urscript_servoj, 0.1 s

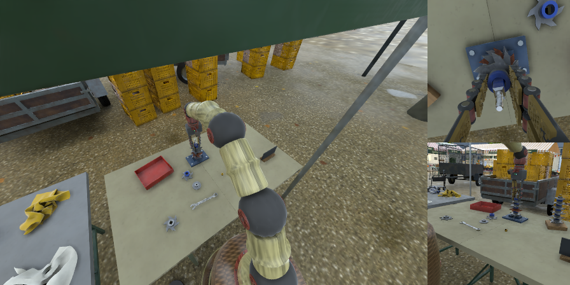R joints -10 33 21 64 0 62 -1, 741 122 147, 0 0 -100, -18 98 0, 32. Torso joints 163. Base. Camera 59 173 856, 68 -18 -71, -25 -97 0
servoj([-0.1659, 0.5749, 0.3586, 1.1118, 0.0059, 1.0871, -0.0150])
rq_move(193)
set_torso([0.163])
set_base([0.000, 0.000, 0.0000])

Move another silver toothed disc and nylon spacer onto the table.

servoj([-0.1660, 0.5715, 0.3542, 1.1103, 0.0053, 1.0971, -0.0154])
rq_move(255)
set_base([0.000, 0.000, 0.0001])
